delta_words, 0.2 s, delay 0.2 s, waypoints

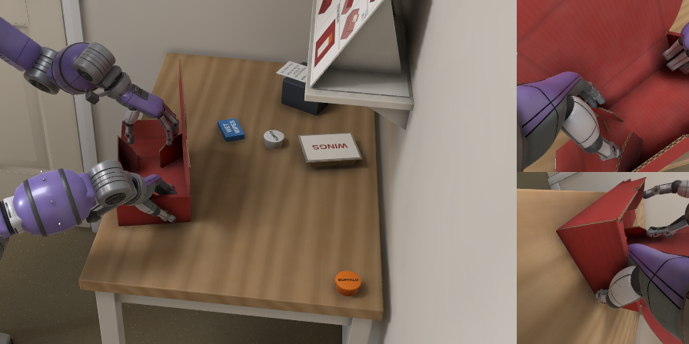R -142 1089 1191, 64 77 -2, -11 11 99, 5, tips 15 45 123, 20 65 124, 4 65 124, -13 63 122. L -206 1030 1392, 4 100 1, -100 4 -2, 75, tips 14 -3 125, 21 -92 125, 4 -94 125, -12 -94 122. Base. Camera 1892, 3 63 78, 100 -4 0

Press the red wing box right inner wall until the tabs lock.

R right 2 tipleft 2 close 5t503517492i500492498m500498499r500497499 L left 2 up 7 away 1 tipleft 1 close 4t501498500i500501500m501502501r500500500 B500500500
